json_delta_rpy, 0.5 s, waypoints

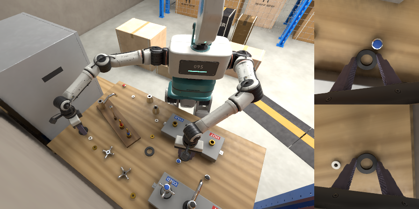R 430 -662 17, 0 0 -100, -71 -71 0, 51. L 521 -28 17, 0 0 -100, -13 -99 0, 51. Base. Camera 863 -117 870, -62 -10 -78, -13 99 -3

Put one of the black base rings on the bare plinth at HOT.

{"right": {"position": {"x": -6.4, "y": 51.4, "z": 50.6}, "rotation": {"roll": -0.1, "pitch": 0.0, "yaw": 2.4}, "grip": 0.32}, "left": {"position": {"x": -5.9, "y": 11.6, "z": 53.3}, "grip": 0.34}}
